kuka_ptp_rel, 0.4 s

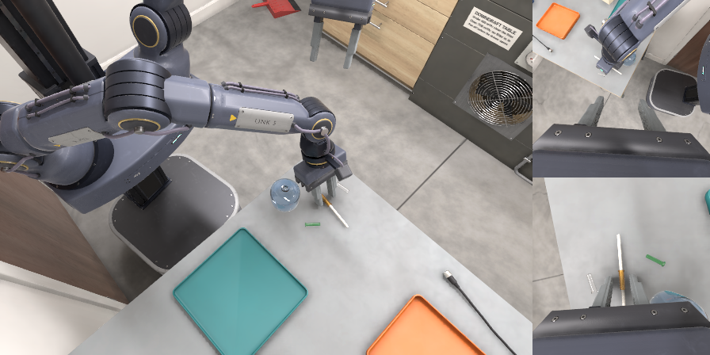R joints -38 77 2 52 -42 58 77, 583 156 21, 34 -11 -93, -30 -95 0, 29. L joints 13 11 -8 88 13 74 77, 458 311 254, 20 -47 -86, -97 -23 -9, 60. Torso joints 521. Camera 690 -184 747, -30 36 -88, 79 61 -2

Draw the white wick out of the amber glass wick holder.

R: PTP_REL {A1 0.36, A2 0.67, A3 0.04, A4 -0.71, A5 0.15, A6 -0.06, A7 -0.38}
R: GRIP(26.0)
